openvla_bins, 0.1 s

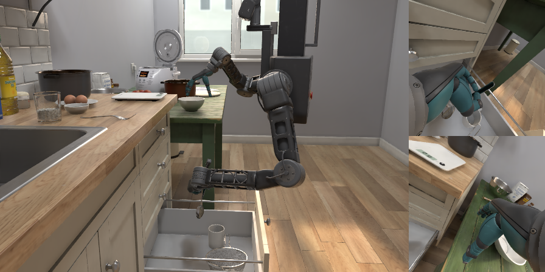R -28 -213 1845, -5 98 20, -99 -8 13, 96, tips 15 -12 123, 21 106 124, 4 106 125, -13 107 122. L 4 241 1646, 52 42 74, 83 -6 -56, 0, tips 18 -36 107, 19 -54 108, 6 -43 68, -10 -41 61. Base. Camera 967, 0 -97 -25

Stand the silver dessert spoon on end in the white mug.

128 128 128 128 128 128 255 128 128 128 128 128 128 128 128 128 128 128 128 139 133 142 137 130 130 0 128 128 128 128 128 128 128 128 128 128 128 128 128 128 128
